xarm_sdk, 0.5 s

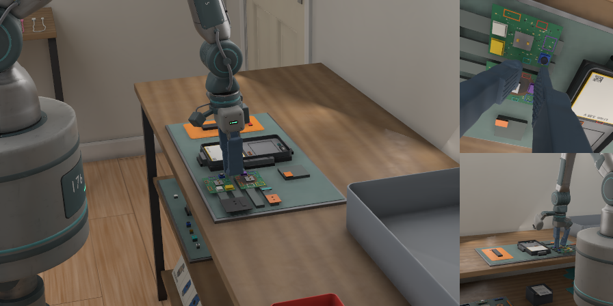R 464 147 40, 5 2 -100, -30 95 0, 20. Base. Camera 574 -1356 706, -7 92 -39, 100 6 -4
arm.set_servo_cartesian([463.8, 146.7, 40.2, -180.0, 3.1, -162.5])
arm.set_gripper_position(185)
base.move(0.0, 0.0, 0.0)

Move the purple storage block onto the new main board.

arm.set_servo_cartesian([467.1, 145.6, 49.8, -182.1, 3.7, -137.8])
arm.set_gripper_position(157)
base.move(0.0, 0.1, 0.0)
